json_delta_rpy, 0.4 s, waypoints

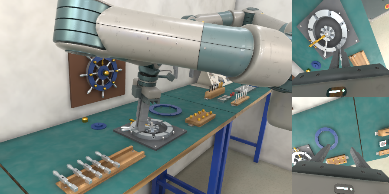R 608 -176 958, 0 0 -100, -36 -93 0, 87. L 492 254 839, 13 1 -99, -93 34 -12, 9. Base. Camera -37 809 1186, 65 -71 -29, -73 -68 4

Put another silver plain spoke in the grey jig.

{"right": {"position": {"x": -0.3, "y": 0.3, "z": 0.1}, "rotation": {"roll": -0.1, "pitch": -0.1, "yaw": 0.9}}, "left": {"position": {"x": 16.5, "y": -36.3, "z": -10.7}, "rotation": {"roll": -3.8, "pitch": -2.0, "yaw": 21.0}, "grip": 0.01}, "base": {"forward": -0.1, "left": -0.1, "turn_left": 0.0}}
